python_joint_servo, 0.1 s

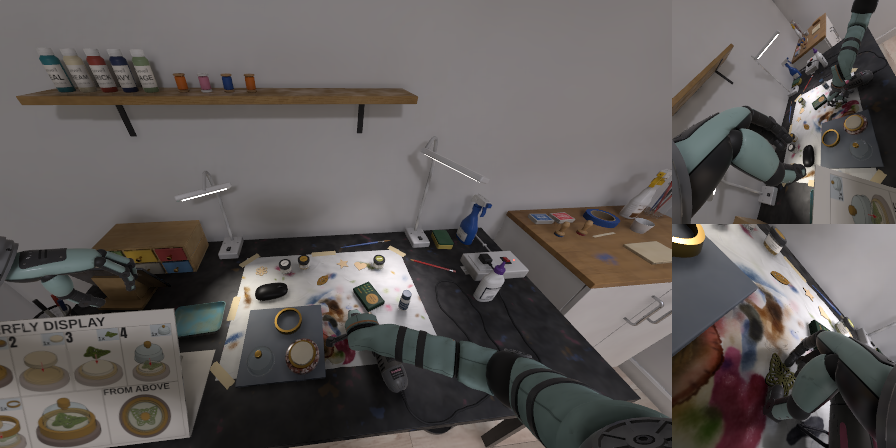R joints 27 34 -53 89 25 -79 102, 465 -198 -3, 1 0 -100, 95 -32 0, 17, tips 13 19 90, 14 59 90, 5 37 55. L joints 69 91 -61 113 141 -55 -24, 439 241 384, 7 -16 -98, -42 89 -17, 30, tips 13 -18 105, 18 -61 105, 4 -60 105. Torso joints 317. Base. Camera 105 -24 711, 76 -24 -60, -29 -96 2
right.servo_j([0.478, 0.591, -0.929, 1.546, 0.437, -1.376, 1.784])
right.gripper.move(0.017)
right.move_thumb(0.013, 0.019, 0.090)
right.move_index(0.014, 0.059, 0.090)
right.move_middle(0.005, 0.037, 0.055)
left.servo_j([1.205, 1.591, -1.063, 1.964, 2.464, -0.955, -0.411])
left.gripper.move(0.030)
left.move_thumb(0.013, -0.018, 0.105)
left.move_index(0.018, -0.061, 0.105)
left.move_middle(0.004, -0.060, 0.105)
torso.move(0.317)
base.move(0.000, 0.000, 0.000)

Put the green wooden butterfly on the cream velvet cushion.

right.servo_j([0.474, 0.599, -0.918, 1.572, 0.450, -1.401, 1.783])
right.gripper.move(0.002)
right.move_thumb(0.014, 0.030, 0.086)
right.move_index(0.015, 0.049, 0.087)
right.move_middle(0.005, 0.037, 0.053)
left.servo_j([1.205, 1.592, -1.062, 1.966, 2.465, -0.955, -0.411])
left.move_thumb(0.013, -0.018, 0.104)
left.move_middle(0.004, -0.060, 0.106)
